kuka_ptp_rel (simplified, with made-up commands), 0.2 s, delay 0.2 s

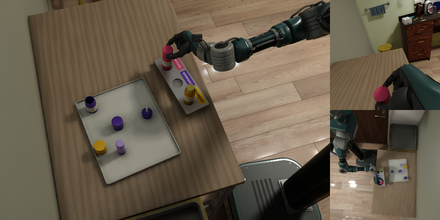R joints -14 34 -6 107 -27 -71 144, 464 -419 936, 75 -13 -64, -18 -98 0, 19, tips 15 23 124, 15 71 125, 7 44 64, -10 43 57, -22 41 52. Torso joints 861. Camera 614 297 1896, -9 -45 -89, -99 16 2

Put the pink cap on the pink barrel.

GRIP(25.3)
SET_thumb({thumb_x -0.1, thumb_y -3.6, thumb_z 0.1})
SET_index({index_x -0.1, index_y 3.6, index_z 0.1})
